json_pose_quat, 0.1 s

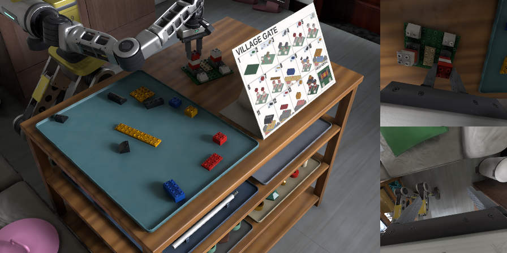R 281 -371 887, 0 0 -100, 0 -100 0, 110. L -312 512 862, -1 1 -100, 96 -27 -1, 31. Base. Camera 606 1448 1691, -51 -54 -67, -71 70 -2
{"right": {"position": [0.281, -0.371, 0.887], "rotation": [0.000, -1.000, 0.000, 0.000], "gripper": 0.110}, "left": {"position": [-0.312, 0.512, 0.862], "rotation": [0.006, -0.797, -0.605, 0.002], "gripper": 0.031}, "base": [0.000, 0.000, 0.000]}

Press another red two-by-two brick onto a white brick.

{"left": {"position": [-0.312, 0.512, 0.851], "rotation": [0.005, -0.797, -0.605, 0.001], "gripper": 0.021}}
